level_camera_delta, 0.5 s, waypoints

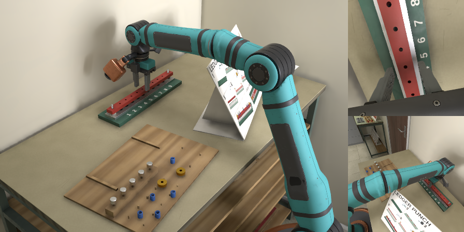R -129 807 1442, 0 100 0, 82 0 -58, 44. Base. Camera 878, 0 55 83, 100 0 0

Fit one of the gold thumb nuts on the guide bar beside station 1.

R540450390500525500500 B500500500
